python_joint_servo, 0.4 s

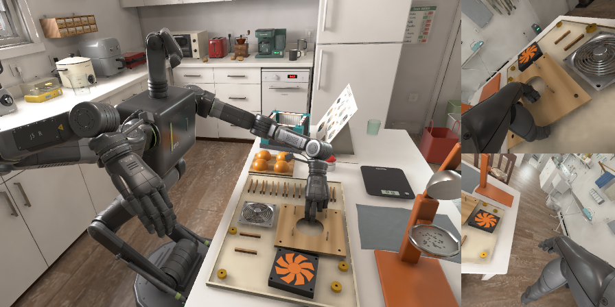R joints 72 125 -36 130 101 -74 37, 276 -457 1067, 0 0 -100, 94 -35 0, 96, tips 15 -12 123, 21 106 124, 4 106 125, -13 107 122, -28 104 102. L joints 72 12 -64 59 87 -68 -50, 578 -15 778, 0 0 -100, -7 100 0, 56, tips 15 -11 125, 24 -81 126, 6 -81 125, -10 -40 65, -21 -39 58. Torso joints 216. Base. Camera 600 -840 1452, -31 83 -47, 95 32 -6
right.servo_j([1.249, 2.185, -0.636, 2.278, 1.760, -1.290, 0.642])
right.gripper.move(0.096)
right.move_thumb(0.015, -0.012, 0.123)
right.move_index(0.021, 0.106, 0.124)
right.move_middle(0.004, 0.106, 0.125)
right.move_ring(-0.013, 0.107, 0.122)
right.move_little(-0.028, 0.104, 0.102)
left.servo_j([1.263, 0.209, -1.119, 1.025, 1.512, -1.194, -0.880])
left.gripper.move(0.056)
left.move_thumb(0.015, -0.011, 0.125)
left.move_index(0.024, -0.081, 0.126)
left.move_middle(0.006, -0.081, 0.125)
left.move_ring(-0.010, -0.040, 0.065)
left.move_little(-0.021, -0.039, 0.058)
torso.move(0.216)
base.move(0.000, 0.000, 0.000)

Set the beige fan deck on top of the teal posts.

left.servo_j([1.290, 0.218, -1.108, 1.055, 1.515, -1.224, -0.846])
left.gripper.move(0.040)
left.move_thumb(0.017, -0.041, 0.119)
left.move_index(0.023, -0.066, 0.124)
left.move_middle(0.006, -0.065, 0.121)
left.move_ring(-0.010, -0.040, 0.060)
left.move_little(-0.020, -0.040, 0.055)
